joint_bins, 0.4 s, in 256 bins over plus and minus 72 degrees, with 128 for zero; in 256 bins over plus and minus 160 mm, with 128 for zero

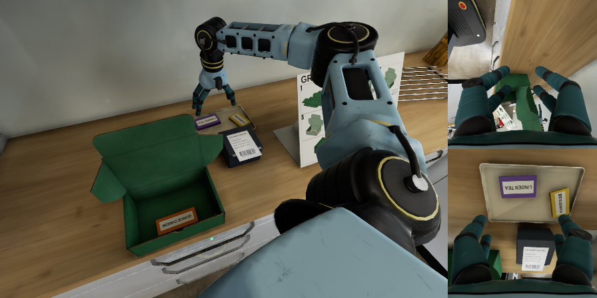R joints 107 61 -113 79 -82 82 -55, 531 -416 143, 4 -2 -100, -34 -94 0, 112, tips 19 -64 131, 19 65 131, -19 65 131, -19 -64 131. L joints 76 84 -76 126 -76 62 33, 420 216 170, 21 -49 -85, 97 -2 25, 39, tips 18 28 131, 19 -27 131, -19 -27 131, -19 27 131. Torso joints 771. Base. Head -44 50. Camera 109 -54 567, 46 -45 -77, -69 -72 0

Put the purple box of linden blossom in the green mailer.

113 111 130 98 133 120 116 255 127 128 127 128 129 127 128 128 127 128 127 127 128 129 128 129 128 128 128 89 128 128 128 128 128 128 128 128 128 128 128 128 128 128 128 128 128 128
